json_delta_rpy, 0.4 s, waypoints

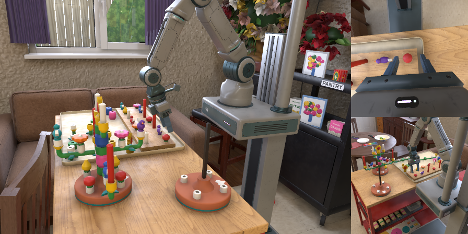R 409 60 93, -34 -2 -94, -4 100 0, 56. Base. Camera 741 1062 493, -33 -89 -32, -94 33 4

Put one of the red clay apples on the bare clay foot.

{"arm": {"position": {"x": 1.8, "y": -7.5, "z": -50.1}, "rotation": {"roll": -0.1, "pitch": 0.2, "yaw": 0.5}}}
